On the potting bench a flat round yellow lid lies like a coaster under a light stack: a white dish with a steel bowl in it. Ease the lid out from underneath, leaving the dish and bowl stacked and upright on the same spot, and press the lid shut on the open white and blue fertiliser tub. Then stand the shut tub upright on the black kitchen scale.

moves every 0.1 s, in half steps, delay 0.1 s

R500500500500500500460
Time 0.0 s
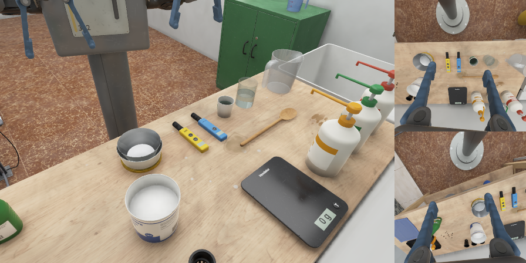C541 R417566404500600500587500550124e342520374 L500555432500600500586500550124e559517484

R503504497500502500460 L498506494501498502500
R509512490501504497460 L497514486503492503500
R516524481504508494500 L494532470509484507500
R523534473504512490460 L491552452515474511500
R530546464505516487460 L489568435519468514500
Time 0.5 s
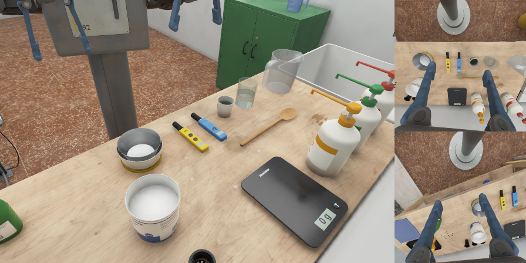C541 R418568403501600501587499548085e342522374 L500557430498600502585500553124e559518482

R538554456505518485469 L487578425520462518500
R542560450507522484500 L485582422520460518500
R545564447506524482500 L482582421519458520500
R546568444508524482500 L482582421517458521500
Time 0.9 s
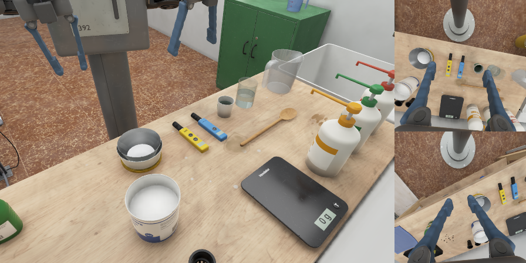C541 R424576396509600504591491539040e340530372 L498568419488599512572500569124e559524472

R548570443505524481500 L482582421516458524500
R549570445504524479500 L484584418514458524500
R548568448502524480500 L484584418513458525500
R547568450502524480500 L484582418511458526500
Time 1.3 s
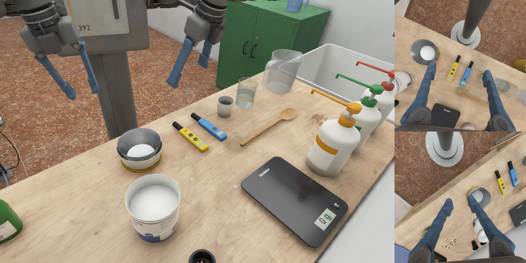C541 R432587387519598506594480526040e339542371 L495582406472594518554500584124e558534463

R544568454502526480500e493578503 L484582418509460527500
R539568464502526480500 L483582416509458527500
R536566477502524480500 L483582416507458527500
R531560485501522480500 L479584422505458528500
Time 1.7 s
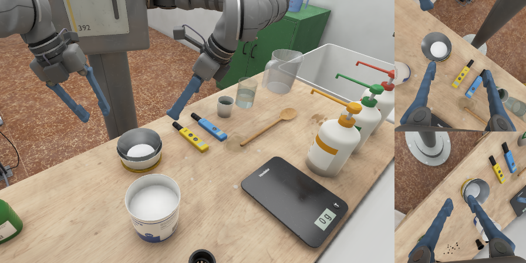C541 R439598380531595504594469512040e338554371 L493596392455588516533500594124e556545458

R527554491499518483500 L475586435503458529500
R522544495501516487500 L465588452503458527500
R516534498500512489500 L459588469501460528500
R511522500 L460578482499466524500
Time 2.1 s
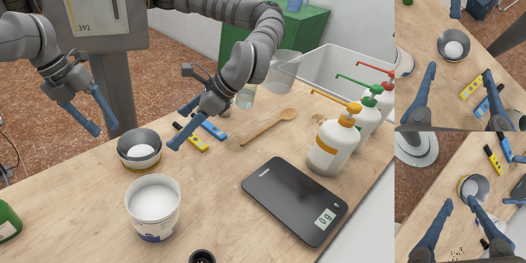C541 R444608377540592501592460501040e336564373 L488610381439579507510500599124e555558456

R504512500500504496500 L466560492499472520500
L479536496498482512500
R500502500 L488518498
L496506500
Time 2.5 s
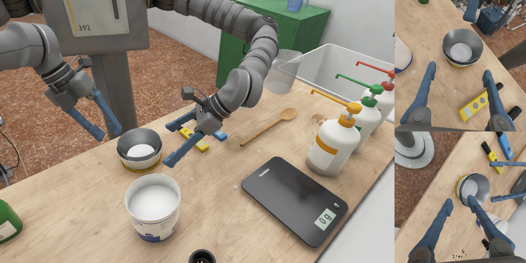C541 R445611377543590499590457498040e335567374 L483621378430571496493499600124e555568460

hold
hold
R502502499
R504508498
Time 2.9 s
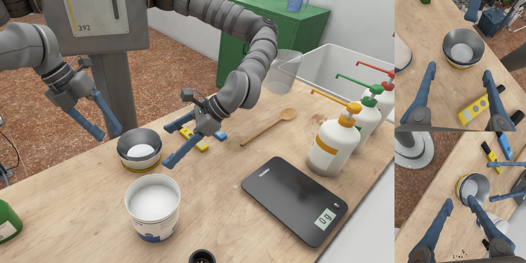C541 R445611377543590499590457498040e335567374 L482622378430571494492500600124e555569461

R506516500
R513530499
R517544499
R521552498
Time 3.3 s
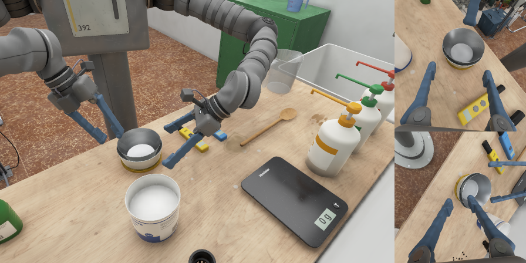C541 R447614377543590500590457498040e336568374 L482622378430571494492500600124e555569461

R523554497
R519546499
R514534498
R508520499
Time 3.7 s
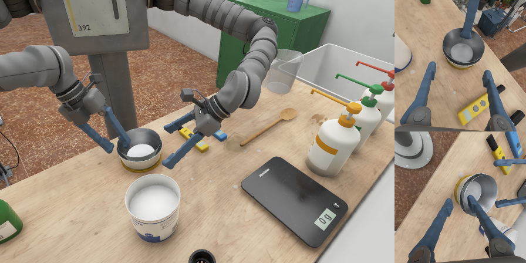C541 R450622377543590500590457498040e339573374 L482622378430571494492500600124e555569461

hold
hold
R500500500
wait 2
R500500500500500500460 L496502500
L490504498
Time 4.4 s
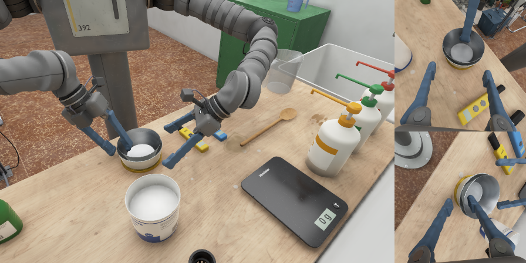C541 R451624377543590500590457498040e340574374 L482622378430571494492500600124e555569461

L481508497
L477510497
L473512498
R500498500 L471512497
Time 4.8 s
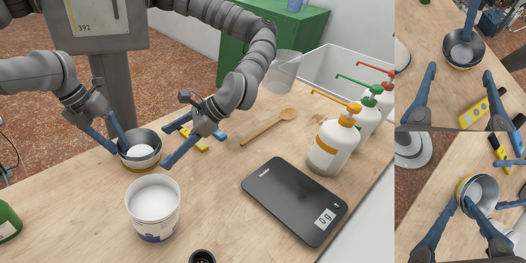C541 R451624377543590500590457498008e340574374 L480623378430571494492500600124e554570460

R500492500 L471512497
R496484500 L471512497
R487476499 L468514496
R475472497 L460514497
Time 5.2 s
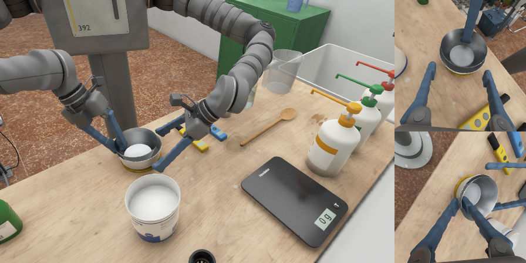C541 R451623377543590500590457498007e340573374 L475625377430571494492500600124e553572458

R471474497 L451516496
R471480499 L444516495
R480488499 L445518497
L451518496
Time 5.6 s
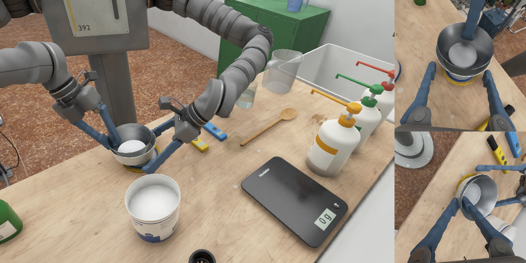C541 R447619376543590499590457498007e336571374 L468627377430571495492500600124e551574455

L467516498
L482512499
L493508499
hold
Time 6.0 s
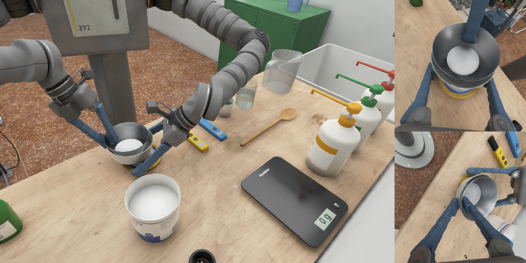C541 R445618377543590500590457498007e335570375 L462629376430571494492500600124e548576453

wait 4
R500496500 L496506500501500502460
R500492500 L496506500501500502490
L496506500501500502490
L496508502500500500490
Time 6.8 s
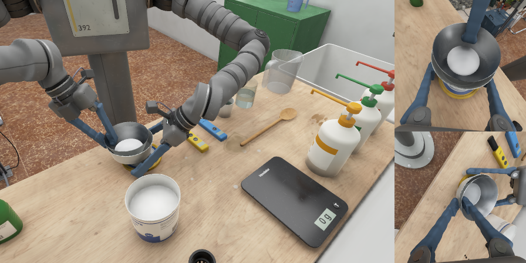C541 R445618377543590499590457498007e335570375 L462629376430571494492500600124e548576452

hold
L499508503500500500490
L505504502500500500490
L519500503500500500490
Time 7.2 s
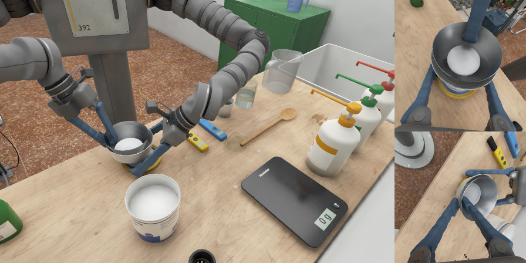C541 R445617377543590499590457498007e335570374 L462629376430571494492500600115e548576452

L543494504500500496500
L570486506501500491500
L592478508501500487500
L605472509501500482500
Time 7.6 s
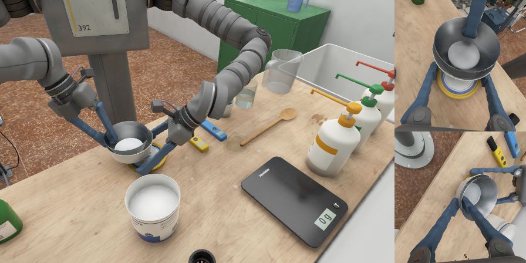C541 R445617377543590500590457498007e335570374 L467629377431572494492500600114e550574454

L613460507502500478500
R502502499 L611446506502500478500
R509508501 L592424503502498484500
R518516501e517518499 L568408496502492490500e519436514
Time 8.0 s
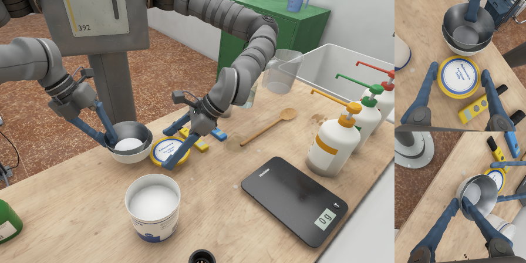C541 R445617376543590500590457498007e335570374 L484623378439579494491501600114e555566459

R525524503 L539398480502480495500
R529530501 L513400462501468497500
R522532502 L495410446502460499500
R516530502 L484424431500454500500
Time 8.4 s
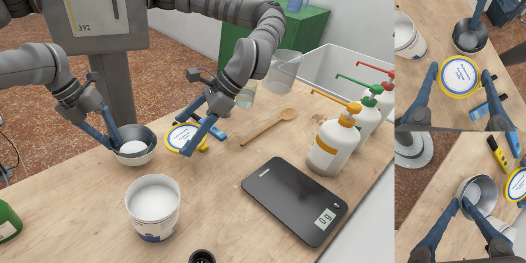C541 R449621377543590500590457498007e338573374 L493607376443582490482500598114e557557461

R509524501 L476446417500452500500
R504516498 L474466405498450501500
L471484397498448501500
R500504500 L470490391498448501500
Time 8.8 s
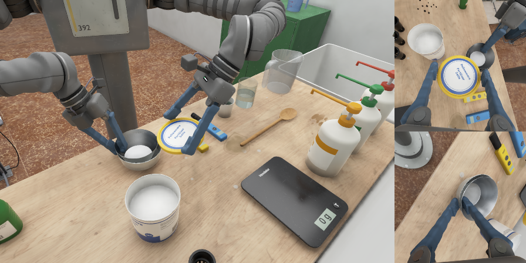C541 R451625377543590500590457498007e340575375 L490597363448582476457499591114e555553456

L470494391498450501500
L472496395497452499500
L475498413497460499500
L481498434497468499500
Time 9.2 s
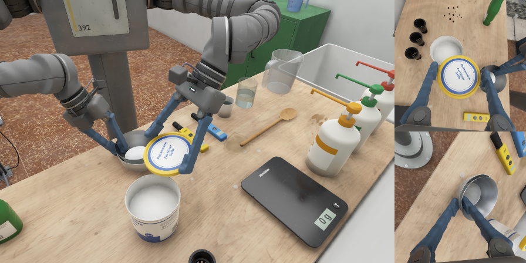C541 R451626377543590499590457498007e340575375 L485596346457582463434499575114e549553445

L490500461
hold
hold
hold
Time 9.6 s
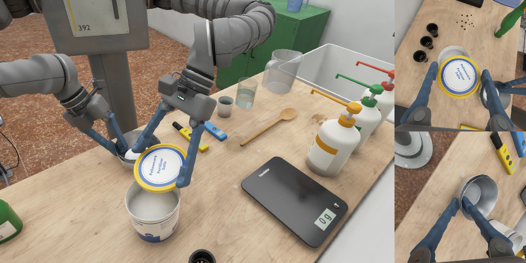C541 R451626377543590500590457498007e340575375 L483596337463582456424500565114e544553440

hold
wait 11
R500500500500500500533 L490504476
L481510449502500499500
L472514427
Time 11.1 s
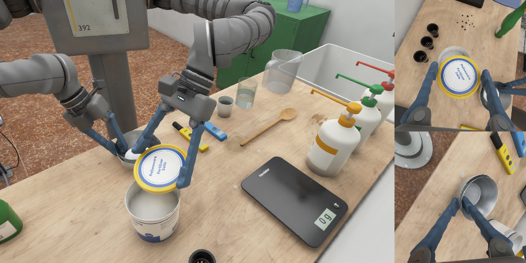C541 R451626377543590500590457498007e340575375 L483596336463582456424500565114e544553439

L472516423
R498498501 L480518446
R498494501 L490522470
R491478499 L498522490
